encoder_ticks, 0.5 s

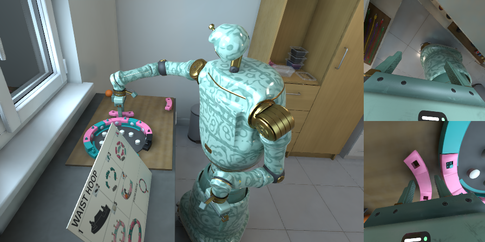R joints 45 73 -39 98 109 -107 -103, 454 -468 828, 0 0 -100, 41 91 1, 50. L joints -17 0 -1 136 51 -137 52, 254 237 692, 0 0 -100, 0 -100 0, 110. Torso joints 252. Base. Camera 697 665 1533, -42 -73 -54, -89 45 8
2562,2877,1607,3167,3293,834,873,50,1860,2043,2039,3590,2631,485,2643,110,252,0,0,2048

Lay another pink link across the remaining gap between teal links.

2561,2876,1607,3166,3292,834,872,0,1860,2043,2039,3590,2631,485,2643,110,252,0,0,2048
